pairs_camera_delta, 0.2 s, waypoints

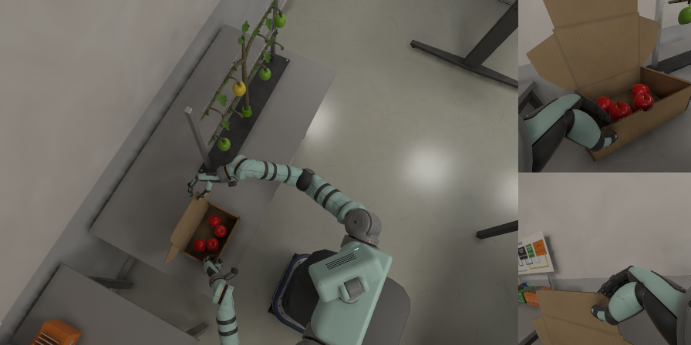R -234 85 1329, -49 85 19, -87 -49 -7, 16, tips 13 26 104, 18 53 105, 3 55 105. L -171 352 1466, 23 -18 96, 89 43 -14, 13, tips 13 -28 103, 18 -52 104, 4 -55 105. Base. Camera 1576, 1 -32 -95

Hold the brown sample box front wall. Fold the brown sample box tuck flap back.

R: position x=+0 y=+2 z=+0 rotation rx=+0.0 ry=+0.0 rz=+0.1 grip=+3 thumb thumb_x=+0 thumb_y=-3 thumb_z=+0 index index_x=+0 index_y=+1 index_z=+0 middle middle_x=+0 middle_y=+0 middle_z=+0 | L: position x=+0 y=+0 z=+1 grip=+6 thumb thumb_x=-1 thumb_y=+5 thumb_z=+1 index index_x=+0 index_y=-2 index_z=+1 middle middle_x=+0 middle_y=-1 middle_z=+1 | base forward=+0 left=+0 turn_left=+0.0
